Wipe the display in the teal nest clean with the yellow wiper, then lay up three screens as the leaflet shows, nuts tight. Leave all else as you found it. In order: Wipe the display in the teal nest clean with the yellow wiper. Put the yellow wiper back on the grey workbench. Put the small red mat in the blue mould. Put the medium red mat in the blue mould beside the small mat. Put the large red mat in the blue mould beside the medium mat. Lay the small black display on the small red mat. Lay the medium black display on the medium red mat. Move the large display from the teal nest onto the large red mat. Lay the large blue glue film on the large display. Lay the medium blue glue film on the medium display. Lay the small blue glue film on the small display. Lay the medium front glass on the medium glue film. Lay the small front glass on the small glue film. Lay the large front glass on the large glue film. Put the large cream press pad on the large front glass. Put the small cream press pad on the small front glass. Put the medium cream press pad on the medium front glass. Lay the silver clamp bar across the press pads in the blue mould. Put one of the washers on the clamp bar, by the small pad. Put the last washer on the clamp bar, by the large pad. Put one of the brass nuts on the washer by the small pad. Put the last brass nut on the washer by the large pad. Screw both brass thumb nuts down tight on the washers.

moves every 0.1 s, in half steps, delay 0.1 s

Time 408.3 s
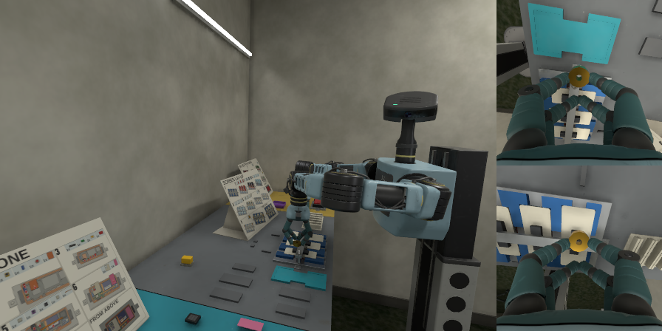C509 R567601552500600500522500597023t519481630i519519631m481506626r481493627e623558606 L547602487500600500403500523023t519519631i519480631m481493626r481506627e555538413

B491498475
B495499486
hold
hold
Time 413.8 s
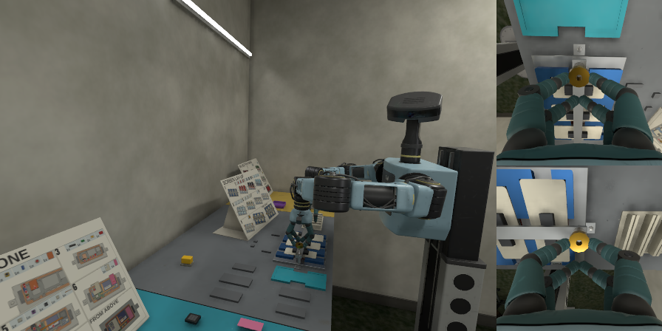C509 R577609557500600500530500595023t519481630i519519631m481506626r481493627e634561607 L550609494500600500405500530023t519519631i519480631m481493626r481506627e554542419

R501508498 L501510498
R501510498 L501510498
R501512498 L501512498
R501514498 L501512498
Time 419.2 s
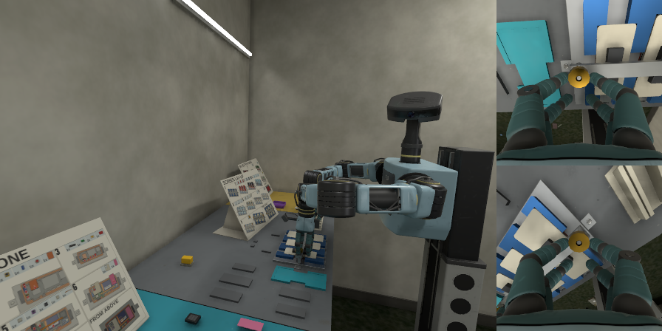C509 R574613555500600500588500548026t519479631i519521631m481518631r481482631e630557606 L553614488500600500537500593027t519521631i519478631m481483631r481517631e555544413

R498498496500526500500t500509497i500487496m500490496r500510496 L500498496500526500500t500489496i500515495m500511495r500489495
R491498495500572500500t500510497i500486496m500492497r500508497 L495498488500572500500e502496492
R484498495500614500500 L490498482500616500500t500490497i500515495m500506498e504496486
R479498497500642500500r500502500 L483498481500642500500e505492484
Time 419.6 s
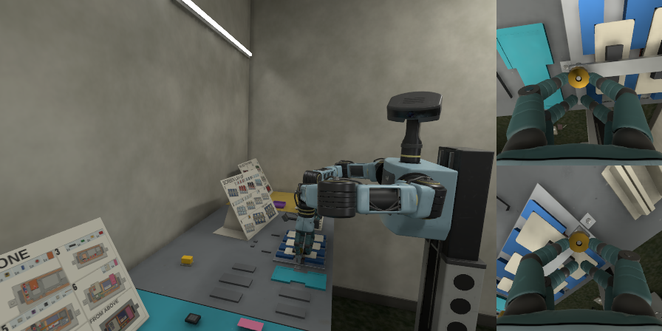C509 R573613554500600500596500528023t518480631i519519631m481508627r481493627e629557606 L553614487500600500556500583023t519519631i519480631m481493627r481508627e555543412

R477500503500652500500 L481498484500654500500m500501500r500499500e504498486
R479500508500654500500 L478498490500656500500e502498492
R481498512500656500500 L475498495500658500500e500500500
R485498517502656501500 L476498502500658500500e498504503
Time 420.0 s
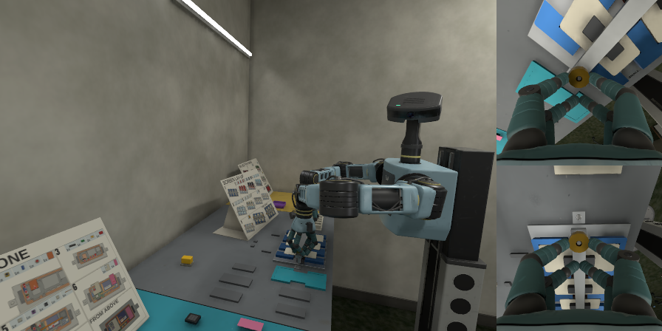C509 R569613555500600500586500448023t518480631i519519631m481507627r481493627e627558605 L550614485500600500599500514023t519519631i519480631m481493627r481508627e556543410

R489498519502656501500 L477498507502658501500e498504508
R494500522502656501500 L478498513502658501500e496502514
R500500523500656500500 L483498518502658501500e495502516
R505500524500656500500 L486498520500658500500e494502522
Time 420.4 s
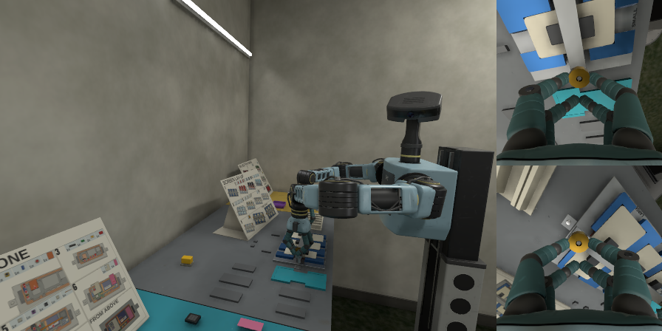C509 R567614558500600500516500401023t518480631i519519631m481507627r481493627e628559605 L546614486500600500574500433023t519519631i519480631m481493627r481508627e555543412

R510498522500656500500 L491498523500656500500e494502526
R516498521500656500500 L497498524500656500500e494502526
R520498517500656500500 L504498525502658501500e495502525
R522500513500656500500 L509498524502658501500e495504525
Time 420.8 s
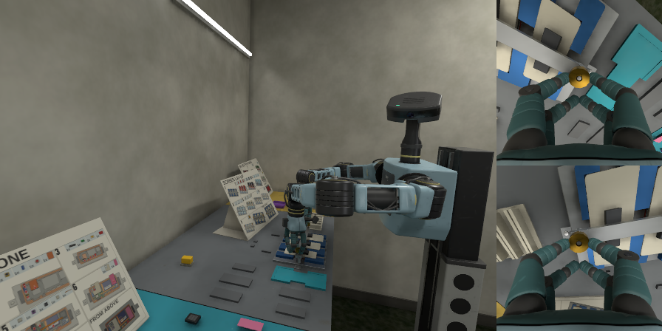C509 R568614562500600500435500424023t518480631i519519631m481507627r481493627e631559606 L544614490500600500496500400023t519519631i519480631m481493627r481508627e554544416

R525500508500654500500 L515498523502658501500e496502523
R527498502500654500500 L518498520500658500500e496504523
R527500497500656500500 L521498515500656500500e497504517
R527498493500656500500 L524498510500656500500e498500511
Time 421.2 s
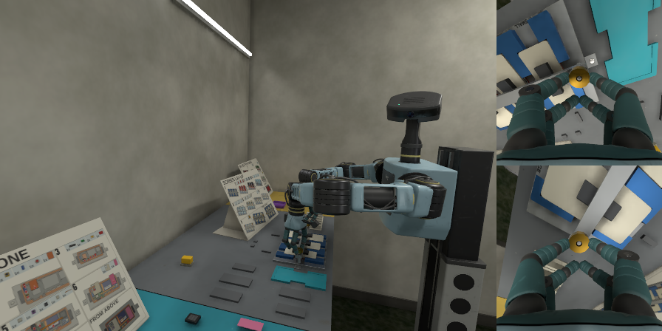C509 R572614564500600500400500500023t518481631i519519631m481507627r481493627e635560608 L546614493500600500420500440023t519519631i519480631m481493627r481508627e553544419

R524498486500656500500 L527498505500658500500e499502506
R523500481500656500500 L529498498500658500500
R518500478500656500500 L527500493500658500500e501500498
R512500475500656500500e491512495 L526500487501656498500e504498489
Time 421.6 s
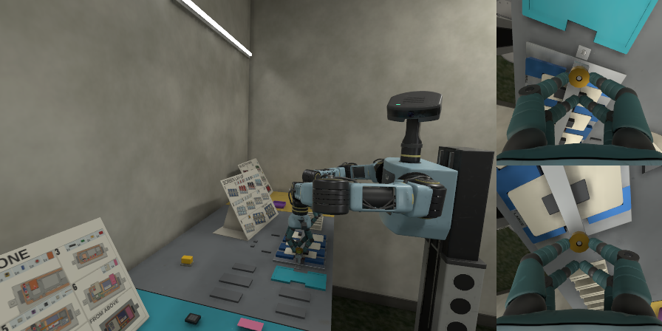C509 R576614562500600500444500583023t518481631i519520631m481507627r481493627e637560608 L550614494500600500406500533023t519519631i519480631m481493627r481508627e553544419

R508498475500656500500e487510495 L522498483501656498500e502496485
R502498473500656500500e482508492 L518498478500658500500e506498482
R500500477500630500500t500504499i500493498m500499500 L512498479500632500500t500495499i500507498e503500483
R499500486500586500500t500501500i500501500m500499500r500501500 L509498484500588500500t500501500i500501500m500499500r500499500e503500488
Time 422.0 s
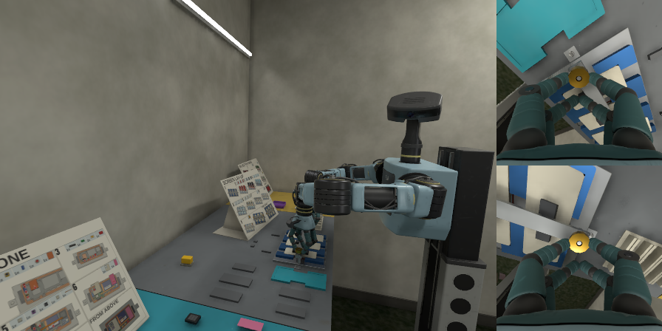C509 R577614558500600500516500599023t518481631i519520631m481507627r481493627e635562607 L553614492500600500455500589023t519519631i519480631m481493627r481508627e554544416

R500500496500518500500t500498500i500502500m500502500r500498500 L503498495500518500500t500502500i500498500m500498500r500502500
R505500508500444500500t500496500i500504500m500504500r500495500 L498500508500446500500t500504500i500496500m500496501r500505501
R504498516500390500500t500493500i500506500m500512502r500487502 L493500517500390500500t500507500i500492500m500488502r500512502
R501498522500362500500m500513503r500486503 L489500519500362500500i500495500m500486503r500513503e496500519
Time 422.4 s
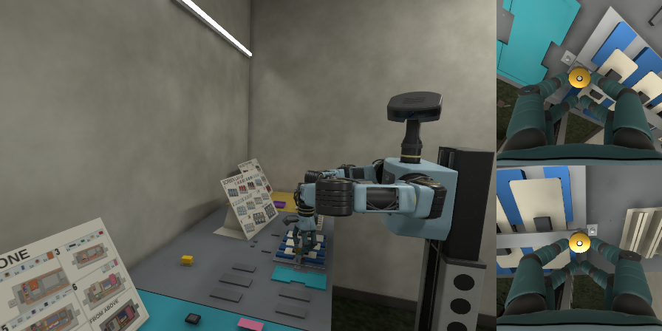C509 R577614558500600500514500599032t518476631i519524631m481512628r481488628e635562607 L553614492500600500453500588032t519524632i519476631m481488628r481512628e554544417

R498498522500352500500t500498500i500502500m500512503r500488503 L484500516500352500500t500502500i500498500m500488503r500512503e497498521
R494498522500350500500m500508502r500492502 L481500512500350500500m500492502r500508502e498494515
R489498519500350500500m500505501e501490503 L478498506500348500500m500495501r500505501
R484498516500350500500e493488500 L477498503500348500500
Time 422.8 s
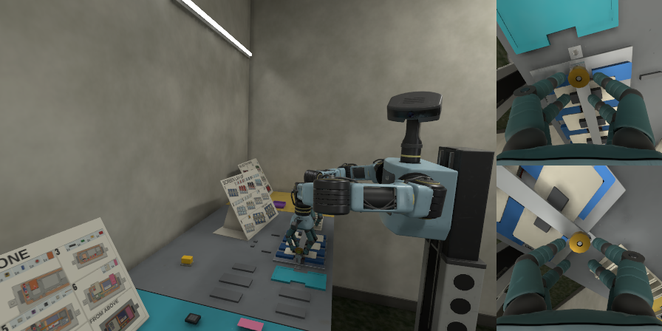C509 R576614562500600500437500577037t518474631i519527632m481524631r481476631e636561608 L550614494500600500403500525037t519526632i519473631m481476631r481524631e553544419

R481498512500348500500m500502500r500498500 L477498496500348500500m500498500r500502500
R480500507500348500500 L477500491500350500500
R477498503500348500500 L480498486500350500500
R479500497500350500500 L482498483500350500500
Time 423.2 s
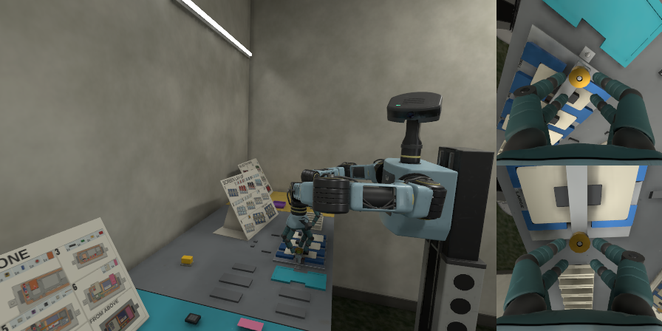C509 R573614563500600500401500514036t518474631i519526632m481525631r481474631e635560608 L547614494500600500412500453037t519526632i519474631m481474631r481526631e554544419

R479500492500350500500 L487498478500350500500e503498483
R480498486500350500500 L491500476500348500500
R482498483502348501500 L496500475500348500500
R486498480501348503500 L501500475500348500500
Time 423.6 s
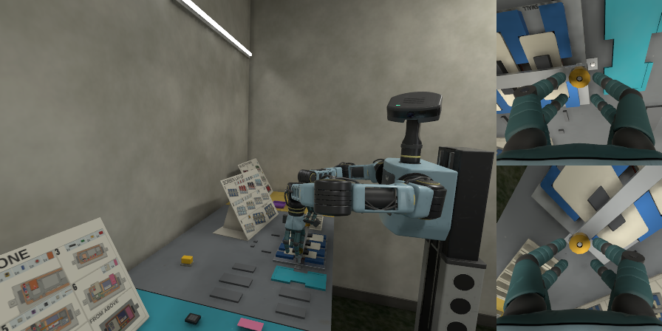C509 R569614562501600500430500428036t518474631i519526632m481526631r481474631e631560606 L544614490500600500486500401037t519526632i519474631m481474631r481526631e554544415

R490498478499348502500e479494492 L505498475500350500500e505498480
R495498476500350500500e481492493 L510498476500350500500e507494481
R501498475500350500500e482492494 L515498479500350500500e505494484
R507498476500350500500 L520500482500348500500e505496484
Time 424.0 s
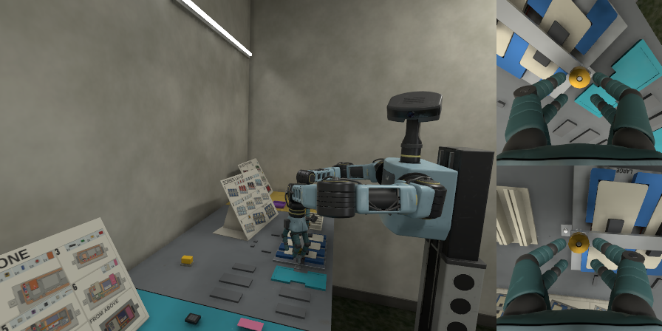C509 R567614559500600500497500400036t518474631i519526632m481526631r481474631e628559605 L545614487500600500556501417037t519526632i519474631m481474631r481526631e555543412

R511500477500348500500 L524500486500348500500
R515500479500348500500 L527500490500350500500
R517500482500350500500 L526498495501350498500
R523498485500350500500 L525500501501350498500e500498500
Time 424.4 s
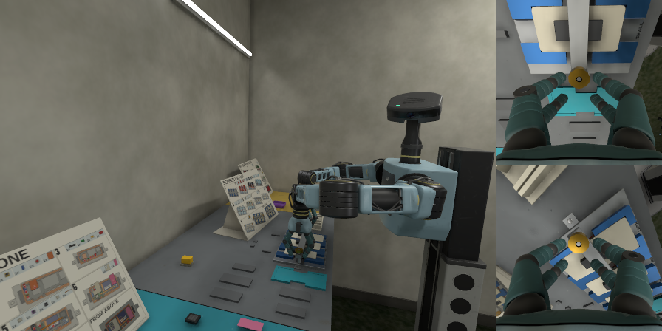C509 R569614555500600500572500431036t518474631i519526632m481526631r481474631e627559605 L548614485499600500599501487037t519526632i519474631m481474631r481526631e556544410

R524498491500350500500e509490505 L525500505500348500500
R525498496500348500500e512488507 L523500511498348499500
R525500501500362500500t500505500i500494499m500490500r500510500e516486509 L520498514500362500500t500494499i500506499m500510500r500490500
R521500503500384500500e513494505 L515498514500384500500
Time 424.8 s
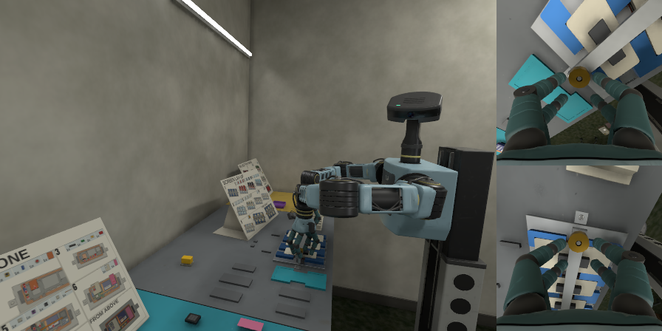C509 R572614554500600500600500508036t518474631i519526631m481525631r481474631e629557606 L552614486500600500576500565036t519526632i519474631m481474631r481526631e555543412

R515498502500418500500t500505500i500494500m500496500r500505500e510498503 L510498511500418500500t500494500i500505500m500505500r500495500
R509498501500452500500t500505500i500495500m500497500r500504500e507496504 L506498506500452500500t500495500i500504500m500503500r500497500
Rt500501500i500496500r500502500e502498501 Lt500498500i500499500m500502500r500498500
Rt500502499i500497499m500497499r500503499 Lt500498499i500505499m500505499r500495499
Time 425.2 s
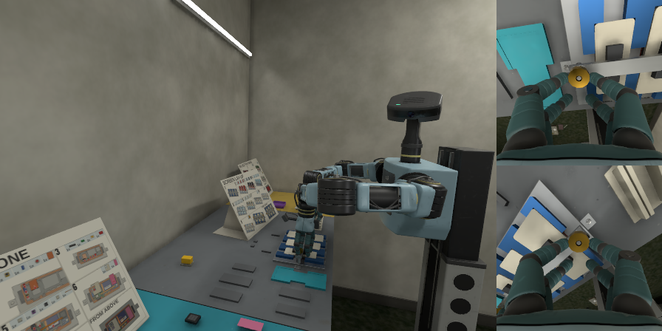C509 R574614555500600500586500551025t518479632i519520631m481517631r481483631e630556607 L553614488500600500539500592025t519520631i519478631m481483631r481517631e555543413

Rt500506498i500492498m500493498r500507498 Lt500495498i500510497m500509497r500491497
Rt500509497i500488496m500489496r500511496 L501500498t500492497i500514495m500512495r500488495
R501500498500508500500t500510497i500487495m500490496r500510496 L501500498500508500500i500513496r500491496
R495500497500550500500t500510497i500486495m500492497r500508497 L498500492500548500500t500491498i500514496m500507498r500494498
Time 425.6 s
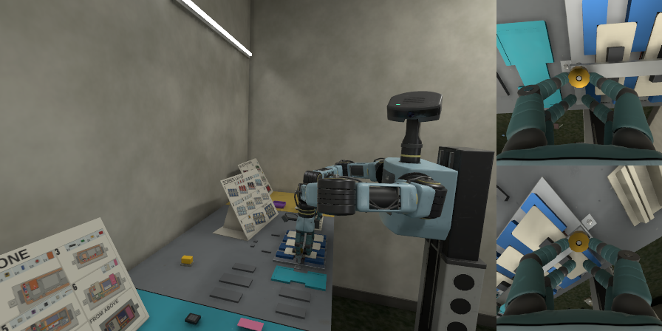C509 R574614555500600500586500551023t518480631i519519631m481508628r481492628e630556607 L553614488500600500539500592023t519519631i519480631m481493627r481507627e555543413

R487498495500596500500m500496499 L492498486500596500500t500491497m500504499
R480498495500632500500r500503499 L487498483500632500500m500503499
R477498500500648500500 L481500484500650500500
R476500505500654500500 L478500487500654500500e502504492
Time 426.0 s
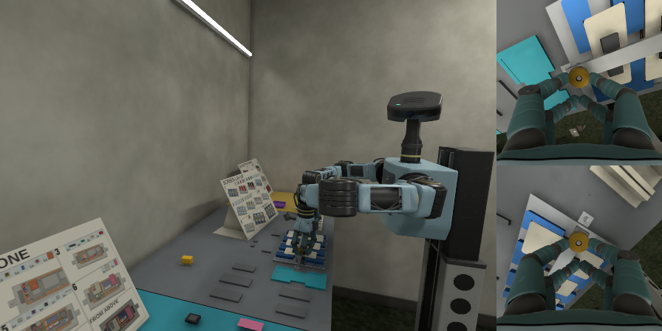C509 R572614554500600500600500493023t518480631i519519631m481507628r481494628e628558605 L552614486500600500585500553023t519519631i519480631m481494628r481507628e555544411

R478500510502658501500 L476500493500656500500e501500494
R482500515502658501500e491502495 L475500499502656501500e502498501
R487498518502658501500e498500499 L476500505500658500500e499500509
R492498521500656500500e503500502 L478500510500658500500e496500511
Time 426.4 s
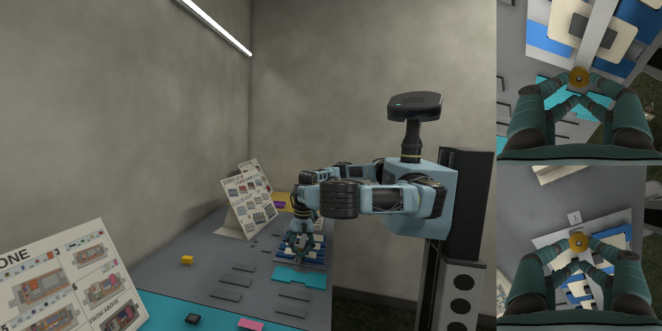C509 R568614556500600500558500419023t518480631i519519631m481507628r481493628e627559605 L547614485500600500595500469023t519519631i519480631m481494628r481507628e555543410

R496498523500658500500e508504502 L482498515500658500500e497502517
R502498524500658500500e513504505 L486498520500658500500e494502522
R507498523500658500500e517504507 L490500522500656500500e492502525
R513500522500656500500e519502507 L496500523500656500500e495502527
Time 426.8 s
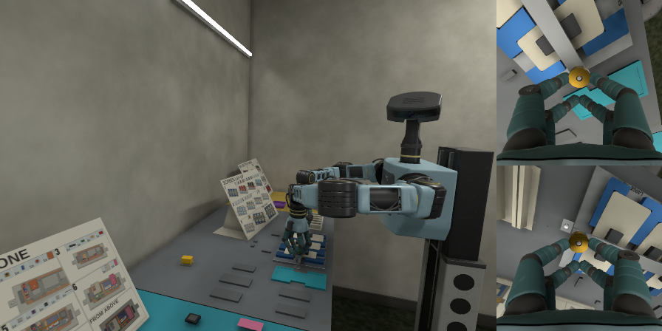C509 R567614560500600500475500403023t518480631i519519631m481507628r481493628e629559606 L544614488500600500537500407023t519519631i519480631m481494628r481507628e555544413

R518498520500656500500 L501498526500656500500e494504526
R521498515500656500500 L506498525502658501500e495504525
R526498511500658500500 L512498523502658501500e496502523
R527500505500658500500 L517500519502658501500e497500521
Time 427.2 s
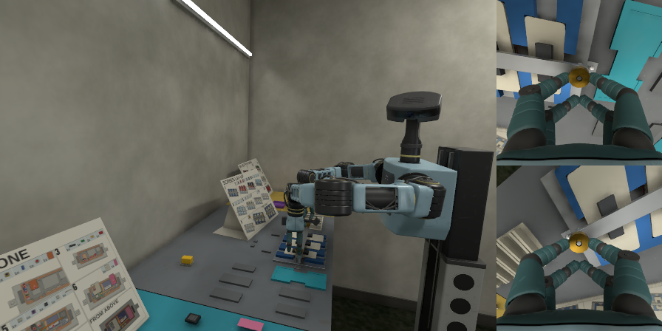C509 R570614563500600500410500457023t518480631i519519631m481507628r481493628e633559607 L545614492500600500453500412023t519519631i519480631m481494628r481507628e554544417

R528498500500658500500 L520500517500656500500
R526498495500656500500 L523500511500656500500
R527500490500656500500e512500503 L526500506500656500500
R524498484500656500500 L528498500500658500500
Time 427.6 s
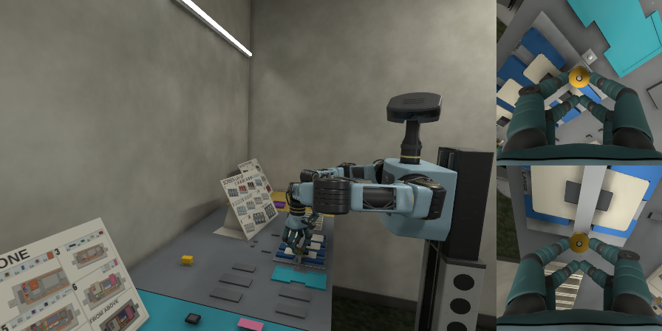C509 R574614563500600500409500542023t518481631i519520631m481507628r481493628e636560608 L548614494500600500402500479023t519519631i519480631m481494628r481507628e553544419

R521500480500656500500 L526500495500658500500
R516500477500658500500 L525500489500658500500e501496494
R511498474500658500500 L524500484501656498500e503494488
R505498473500658500500 L519500479501656498500e503494483
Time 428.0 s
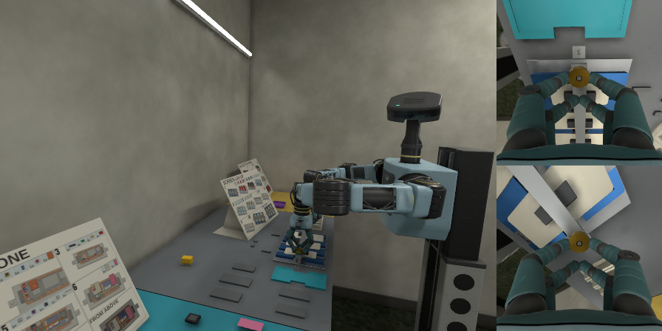C509 R576614561500600500463500593023t518481631i519520631m481507628r481493628e636561608 L551614494500600500415500553023t519519631i519480631m481494628r481507628e554544418

R499498474500650500500t500507498i500489497m500498499r500502499 L515498479500648500500t500494498i500510497m500502499r500497499
R498500480500610500500t500502500i500496499m500499500r500501500 L510500483500610500500t500498500i500503499m500501500r500499500
R499500490500558500500t500499500i500501500m500501500r500499500 L506500490500558500500t500501500i500499500m500499500r500501500
R503500502500480500500t500497500i500503500m500503500r500497500 L499500502500480500500t500503500i500497500m500497500r500503500
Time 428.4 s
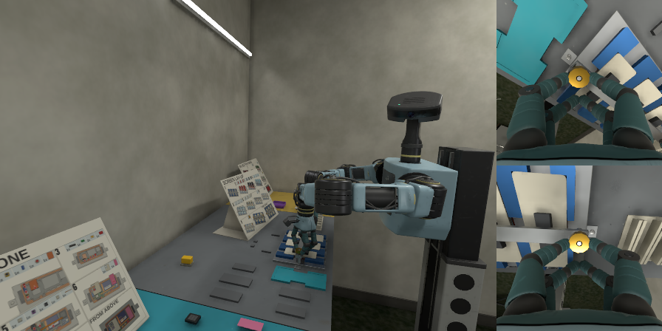C509 R576614557500600500539500592025t518480631i519521631m481507628r481493628e634563607 L554614491500600500477500597025t519520631i519479631m481493628r481507628e554544416

R506500513500414500500t500495500i500505500m500505500r500495500 L496500511500416500500t500505500i500495500m500495500r500505500
R505498519500372500500t500492500i500507500m500514502r500486502 L490498517500372500500t500508500i500493500m500486502r500514502e497498517
R501498522500354500500t500496500i500504500m500514503r500486503e512486507 L487498518500354500500t500504500i500497500m500485502r500514502
R494498522500350500500i500501500m500512503r500488503e508484507 L482498515500350500500t500501500m500488502r500512502
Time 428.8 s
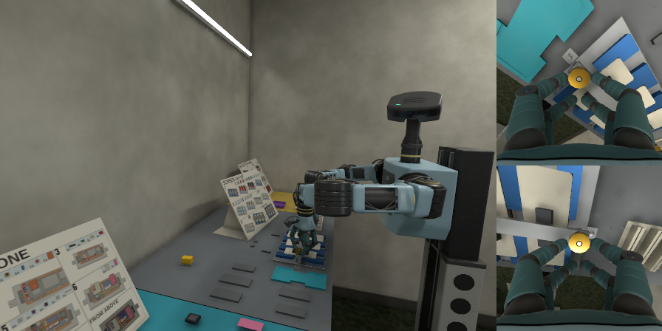C509 R577614559500600500484500599038t518473631i519527631m481518630r481482630e636562608 L552615493500600500429500570038t519527631i519473631m481482629r481518630e554544418

R490498522500350500500t501501500 L480498511500350500500m500493501
R485498517500350500500m500504501r500496501 L476500505499350502500m500496501r500504501
R483498513500350500500 L477500500499350502500
R481498509500348500500r500498500 L478498494499348502500
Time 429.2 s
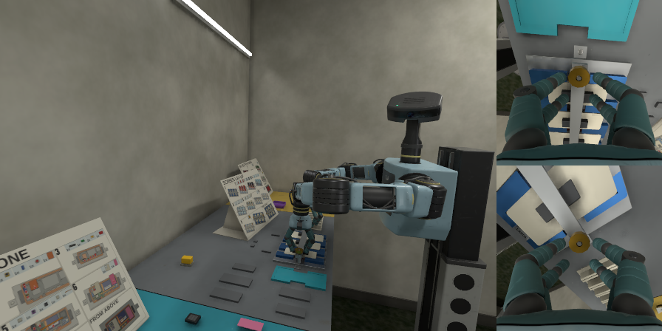C509 R574614563500600500416500554037t519474631i519526631m481525631r481475631e636560608 L548614495500600500400500494036t519526631i519474631m481475631r481525631e553544420

R478500506500348500500 L479498488502348501500r500501500e502500489
R478500498500348500500 L482500483502348501500e503494488
R478498494500350500500e476496493 L484500479500350500500
R480498491500350500500e475494492 L488500477500350500500
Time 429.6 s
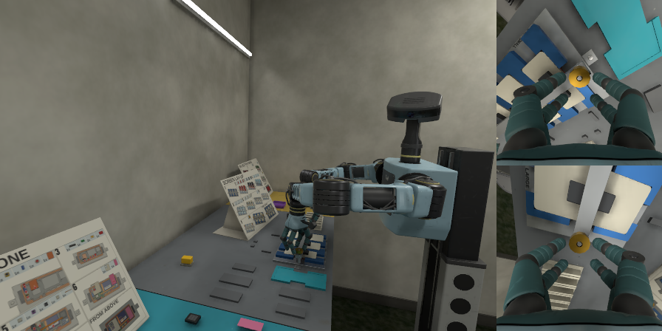C509 R571614563500600500404500473037t519474631i519526631m481525631r481474631e633560607 L545615493500600500438500421036t519526631i519474631m481475631r481526631e554544418

R482498487500350500500 L493498477500350500500
R485498482500348500500 L498500476500350500500
R489500480500348500500 L504500474500350500500
R494500475500348500500 L508500475500348500500
